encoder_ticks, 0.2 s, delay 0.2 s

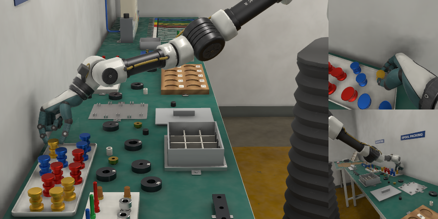R joints 34 42 40 38 -35 38, 539 -668 52, 45 23 -86, 49 -87 2, 14, tips 15 26 124, 15 65 125, 6 44 72, -10 40 64, -21 39 57. Torso joints 379. Base. Camera 1362 150 551, -81 -47 -35, -50 87 0
2438,2526,2502,2483,1646,2475,14,15,26,124,15,65,125,6,44,72,-10,40,64,-21,39,57,379,0,0,2048

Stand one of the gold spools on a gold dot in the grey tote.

2340,2588,2681,2532,1570,2529,0,16,37,121,17,55,122,6,44,67,-10,40,60,-21,39,54,379,0,0,2048
